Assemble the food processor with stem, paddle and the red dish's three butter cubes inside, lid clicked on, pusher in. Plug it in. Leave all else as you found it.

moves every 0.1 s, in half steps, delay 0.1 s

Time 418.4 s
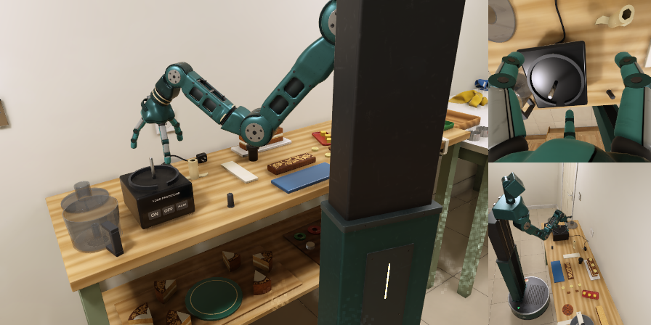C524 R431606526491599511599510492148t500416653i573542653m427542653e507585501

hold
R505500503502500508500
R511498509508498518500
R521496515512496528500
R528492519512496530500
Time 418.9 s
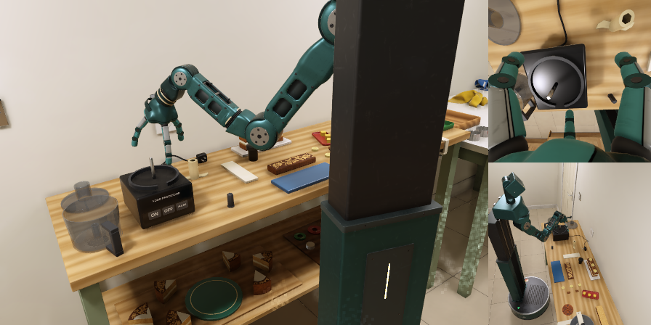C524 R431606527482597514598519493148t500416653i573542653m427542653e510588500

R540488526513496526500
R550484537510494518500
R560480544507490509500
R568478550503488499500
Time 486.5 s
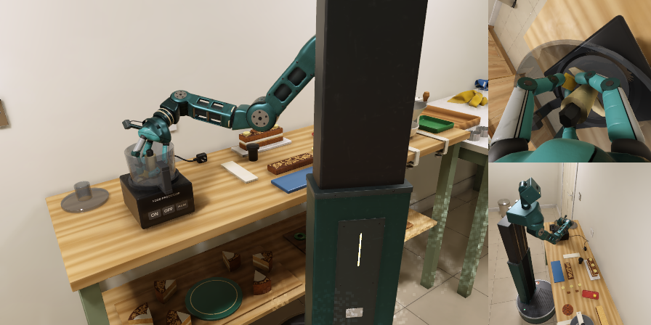C524 R421618507470585456548553570021t500483651i517510652m483510652e510585529

R500498500t500501500i497499499m503499499
R500496500t500499500i501500500m499500500
R500496500t500499500
R500494500t500498500i501501500m499501500
R500486500t500497500i502501500m498501500
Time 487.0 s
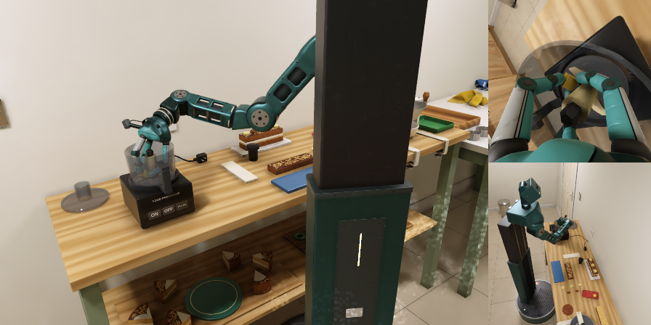C524 R421617507470585456548553570025t500481652i518511653m481511652e510585529

R500474500
R500450500
R500428500t500498501i501501500
R500410500
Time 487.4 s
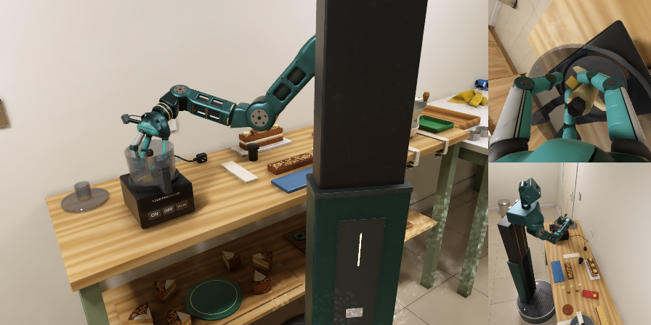C524 R421609507470585456548553570029t500478652i520512653m480512652e509584529

R503410502t500498501
R507422511500500500500
R517444526502504501500t500497500i502501500m498501500
R534464553504508505500
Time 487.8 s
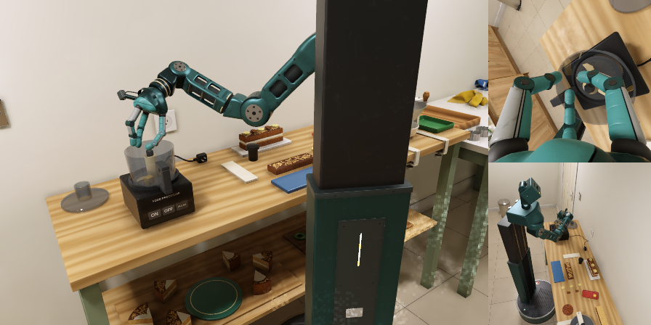C524 R422594508470585457548553570031t500477653i521512653m479512652e506581530

R554480578506512506500
R568490593508514507500
R575498598509516505500
R580504596510516503500
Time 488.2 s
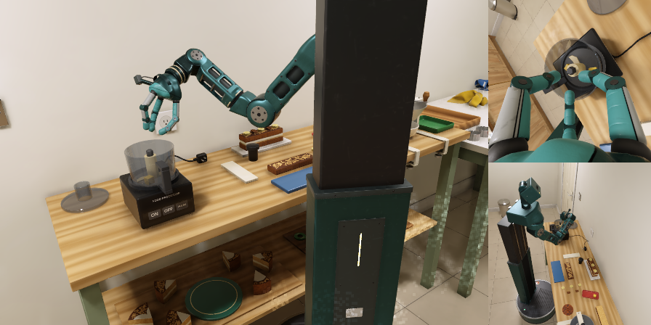C524 R433588525462585464552552568035t500474653i522513653m478513652e516586537

R583508595512518503500
R585512592512518503500
R586514590513520501500
R588516587513520498500
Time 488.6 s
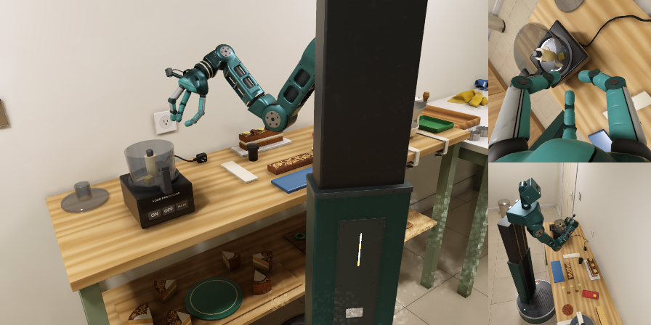C524 R448590543456586475558549565035t500474653i522513653m478513652e525591541

R591518586513522498500
R592520584514522496500
R591522582514524496500
R591526582513524494500
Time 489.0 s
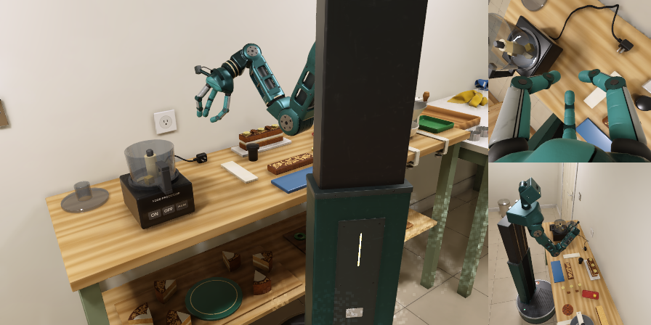C524 R466593562454588490568543560035t500474653i522513653m478513652e537595543

R592528580512524491500
R592528580512524491500
R590528579512526491500
R590530579513526489500
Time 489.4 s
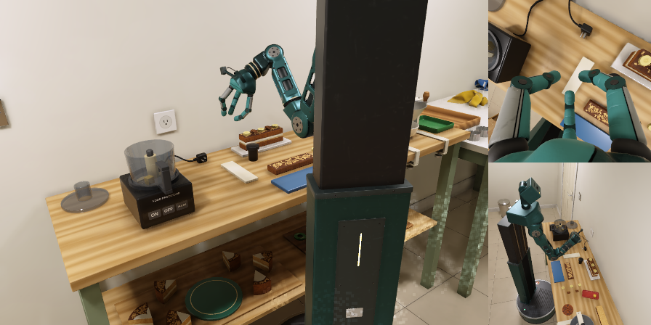C524 R485599579457590505579535550035t500474653i522513653m478513652e548598543

R590532579513526489500
R590532579512526488500
R590532579510526487500
R589532581510526487500
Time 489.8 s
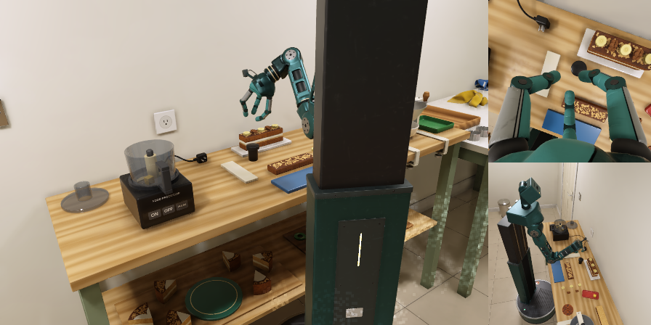C524 R507606598467592522591524535035t500474653i522513653m478513652e556599543

R589532581508526486500
R590532579507524488500
R592530577505522487500
R593530575504522486500
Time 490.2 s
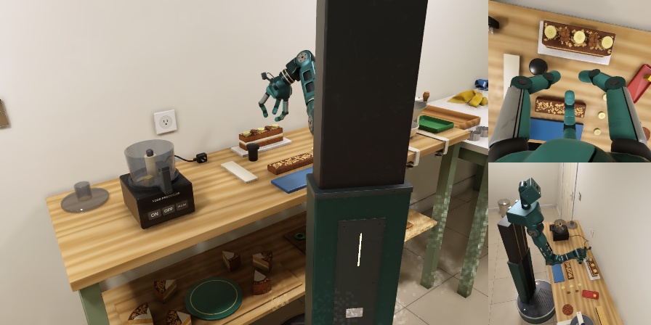C524 R524612614478593531596516521035t500474653i522513653m478513652e559598546

R594530576503522488500
R595532575502520489500
R596530573500520488500
R598528570500518488500
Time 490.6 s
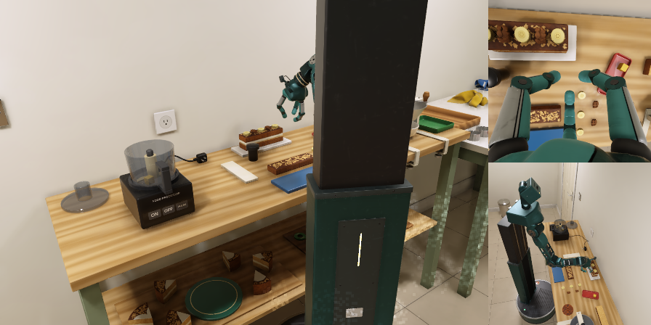C524 R546619632492594534600507505035t500474653i522513653m478513652e566595555

R600530566500518488500
R600530563499516490500
R594530558496516491500
R579528547497512494500
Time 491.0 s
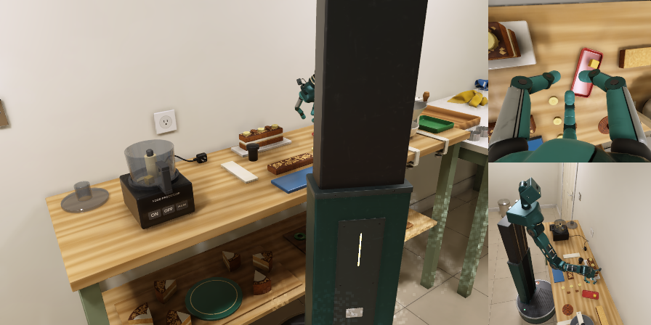C524 R567626646503594533600499493035t500474653i522513653m478513652e572588564

R558528536499508495500
R532528524
R511528513499502497500
R501518505
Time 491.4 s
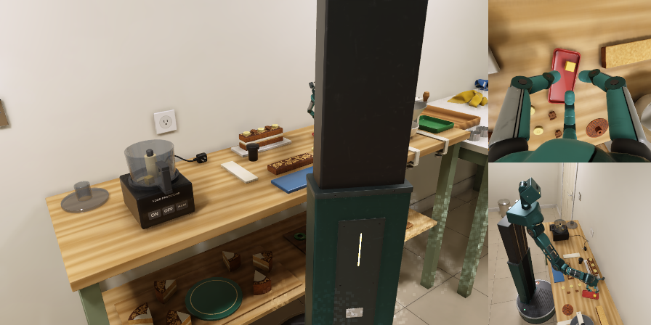C524 R577631652508595531599496488035t500474653i522513653m478513652e575585568

hold
hold
hold
R501516505
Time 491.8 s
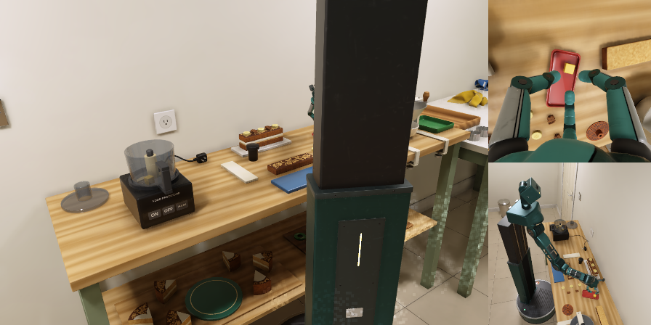C524 R578634653508595531599495487035t500474653i522513653m478513652e575584569

R503530511
R504540514
R504540514502500501500
R502536513
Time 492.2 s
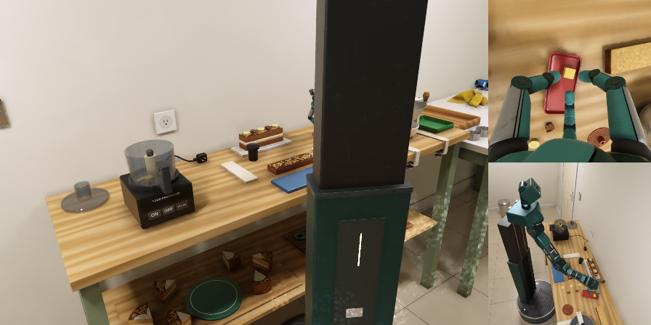C524 R578641656508595531599496487035t500474653i522513653m478513652e576582571

R503532511
R504528509
R502524508
R501516505
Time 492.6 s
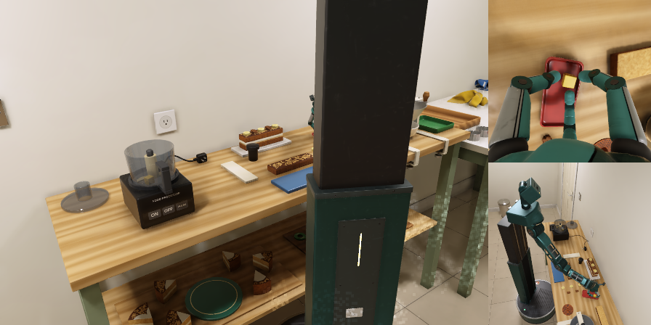C524 R579647658508595532599496487035t500474653i522513653m478513652e577579574

hold
R500500500
Rt500503500i497498500m502499500
Rt500505500i495497500m504498500
Rt500505500
